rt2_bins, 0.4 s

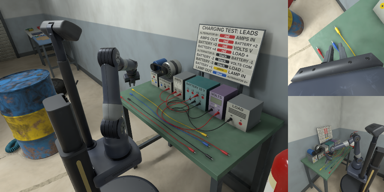R 406 376 94, 17 47 -87, 94 -33 1, 19. Base. Camera -215 -815 723, 45 75 -48, 82 -56 -10

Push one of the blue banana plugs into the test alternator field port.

0 121 140 100 128 128 159 211 128 128 128
